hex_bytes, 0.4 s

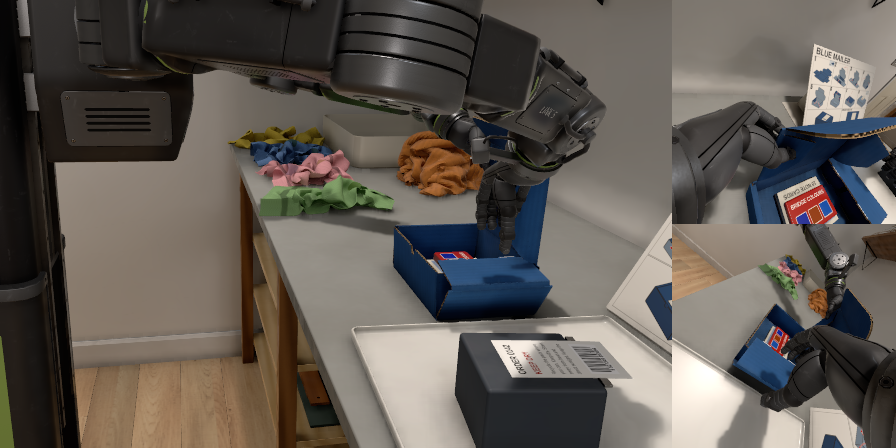R 206 247 815, -1 100 9, -12 -9 99, 61, tips 13 2 104, 18 76 105, 3 76 105, -10 76 102, -23 76 91. L 259 219 1069, 1 53 -85, -99 -12 -8, 3, tips 12 -31 105, 19 -46 105, 2 -46 104, -11 -46 103, -23 -43 92. Base. Camera 390, 1 28 96, 100 -3 0

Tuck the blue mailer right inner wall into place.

8008008008008008003E3800800800800800800800800800800800800800800800800800800800800800DF28048397FA8017C78018057BC8018017C88017FF7AE802800800800
